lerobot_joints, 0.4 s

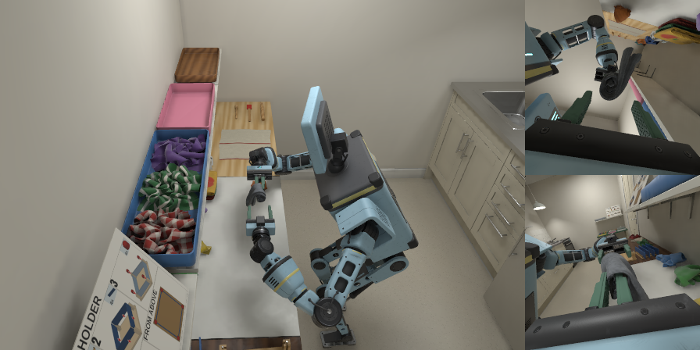R joints 79 30 -31 120 102 -56 -25, 451 -11 283, 1 99 -11, 100 -1 -1, 13. L joints 79 55 -40 117 146 -44 117, 459 106 272, 0 -100 6, 100 0 -1, 70. Torso joints 317. Base. Camera 518 1239 1348, -5 -78 -62, -100 5 2
{"right_j1.pos": 79.2, "right_j2.pos": 30.2, "right_j3.pos": -30.7, "right_j4.pos": 120.0, "right_j5.pos": 102.4, "right_j6.pos": -56.0, "right_j7.pos": -25.0, "right_grip.pos": 12, "left_j1.pos": 79.1, "left_j2.pos": 54.7, "left_j3.pos": -40.1, "left_j4.pos": 117.1, "left_j5.pos": 145.6, "left_j6.pos": -43.9, "left_j7.pos": 117.1, "left_grip.pos": 64, "t1.pos": 316.7, "forward.pos": 0.0, "left.pos": 0.0, "turn_left.pos": 0.0}

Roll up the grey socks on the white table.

{"right_j1.pos": 79.2, "right_j2.pos": 30.2, "right_j3.pos": -30.7, "right_j4.pos": 120.0, "right_j5.pos": 102.4, "right_j6.pos": -56.0, "right_j7.pos": -25.0, "right_grip.pos": 10, "left_j1.pos": 81.3, "left_j2.pos": 51.6, "left_j3.pos": -42.9, "left_j4.pos": 117.5, "left_j5.pos": 142.4, "left_j6.pos": -40.8, "left_j7.pos": 119.2, "left_grip.pos": 71, "t1.pos": 316.7, "forward.pos": -0.1, "left.pos": 0.1, "turn_left.pos": 0.0}
